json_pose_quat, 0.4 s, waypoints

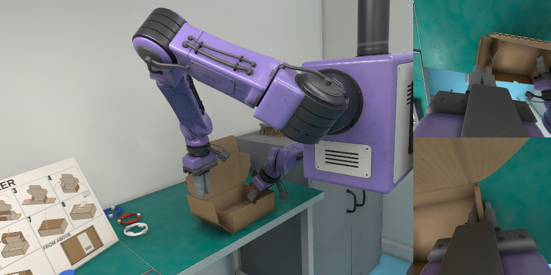R 490 -119 29, 63 -10 -77, -5 -99 9, 16. L 471 145 144, 9 -9 -99, -4 -100 9, 12. Base. Camera -207 752 504, 71 -67 -21, -70 -71 -9
{"right": {"position": [0.490, -0.119, 0.029], "rotation": [0.050, 0.941, -0.009, 0.334], "gripper": 0.016}, "left": {"position": [0.471, 0.145, 0.144], "rotation": [0.043, 0.998, -0.016, 0.047], "gripper": 0.012}, "base": [0.000, 0.000, 0.000]}

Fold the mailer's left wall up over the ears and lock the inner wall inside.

{"right": {"position": [0.492, -0.121, 0.017], "rotation": [0.061, 0.939, -0.009, 0.338], "gripper": 0.012}, "left": {"position": [0.496, 0.217, 0.134], "rotation": [0.100, 0.988, -0.004, 0.120], "gripper": 0.004}, "base": [0.000, 0.000, 0.001]}
